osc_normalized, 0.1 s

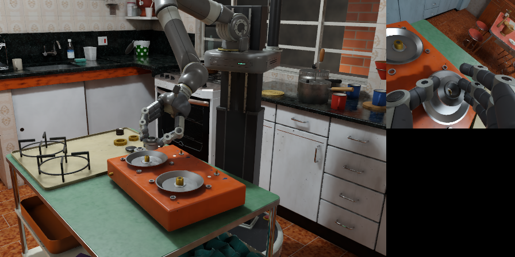R 742 24 167, 80 -9 -60, 15 -93 34, 32, tips 0 -32 176, 30 25 177, 0 24 177, -30 36 179. Base. Camera 1651 640 545, -84 -44 -31, -47 88 1

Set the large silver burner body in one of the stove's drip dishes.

[0.080, 0.122, 0.017, -0.001, -0.001, 0.040, 0.77, 0.000, 0.000, 0.000, 0.000, 0.000, 0.000, 0.000, 0.000, 0.000, 0.000, 0.000, 0.000, 0.000, 0.000, 0.000]
